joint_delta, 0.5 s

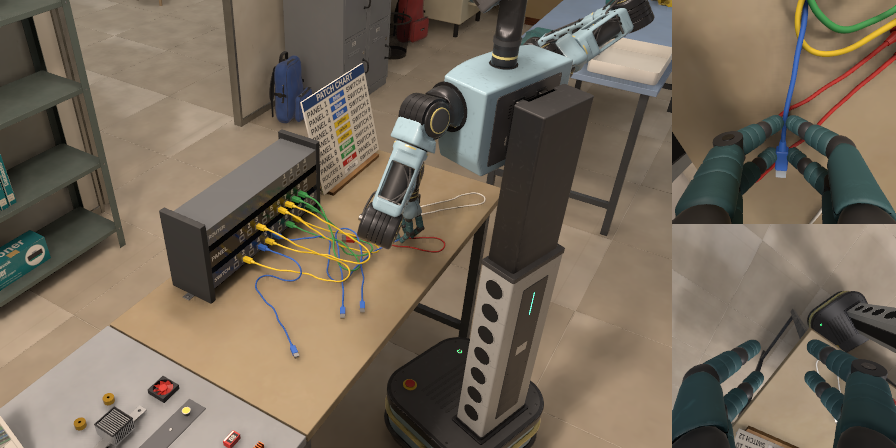R joints 32 120 -60 134 93 -56 -123, 268 -422 229, 0 0 -100, -81 59 0, 44, tips 19 -30 131, 19 30 131, -19 30 131, -19 -30 131. L joints -9 36 -51 126 13 -91 -118, 215 123 37, 0 1 -100, 100 6 0, 1, tips 19 9 132, 19 -8 132, -19 -13 131, -19 10 130. Torso joints 825. Base. Camera -889 1259 1219, 63 -50 -59, -62 -78 0

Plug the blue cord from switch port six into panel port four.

R500500500500501500500501i500501500r500500500 L535411476456471453525499t500467476i500545459m500543466r500458465 B500500500
